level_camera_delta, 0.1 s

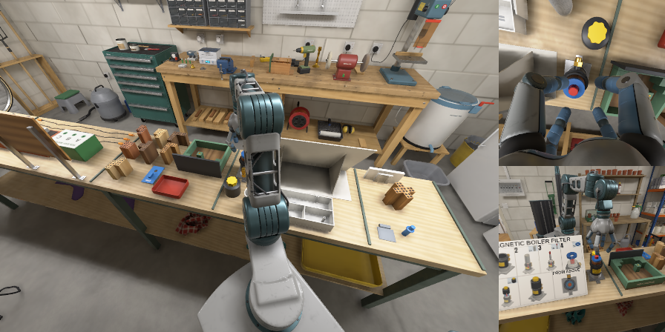R -31 524 658, 0 100 -1, -65 0 76, 68, tips 0 -44 157, 44 0 158, 0 43 157, -44 0 158. Base. Camera 712, 0 71 71, 100 0 0

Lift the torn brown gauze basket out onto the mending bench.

R517500504501517500500t500500500i500500500m500500500r500500500 B500500500
